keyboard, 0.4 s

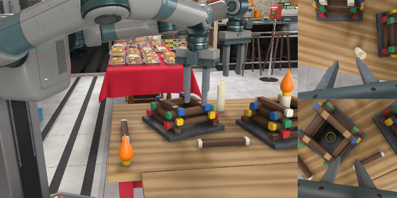R 144 286 888, 0 100 0, 85 0 -53, 46. L 335 258 1159, 0 100 0, -90 0 -43, 56. Base. Camera 1213, -1 30 95, 100 2 0

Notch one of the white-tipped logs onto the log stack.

R> d35 f27 s34 e25
